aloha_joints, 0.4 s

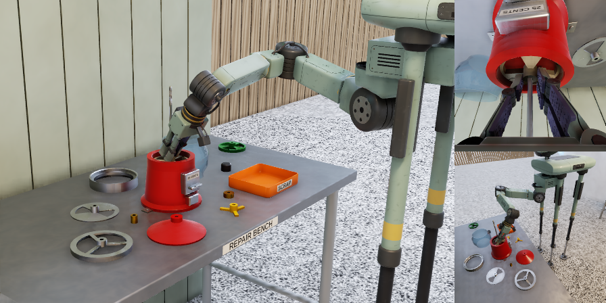R joints 24 101 -91 119 -115 91 -78, 714 230 145, 57 -7 -82, 12 99 0, 23. Torso joints 611. Base. Camera -368 1381 645, 58 -75 -30, -79 -62 2
[0.424, 1.762, -1.586, 2.070, -2.011, 1.594, -1.358, 0.19, 0.611, 0.000, 0.000, 0.000]

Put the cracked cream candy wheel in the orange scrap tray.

[0.425, 1.769, -1.575, 2.069, -2.000, 1.598, -1.363, 0.00, 0.611, 0.000, 0.000, 0.000]
